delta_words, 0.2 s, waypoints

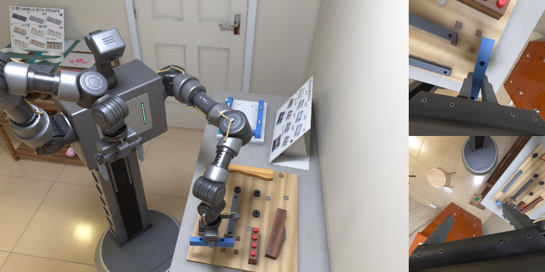R -254 787 731, 0 100 0, 77 0 63, 110. L 12 1165 703, 0 100 0, -5 0 -100, 19. Base. Camera 1282, -1 67 74, 100 1 0

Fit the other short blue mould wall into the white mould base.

R left 1 L near 1 ccw 1 close 10 B500500519
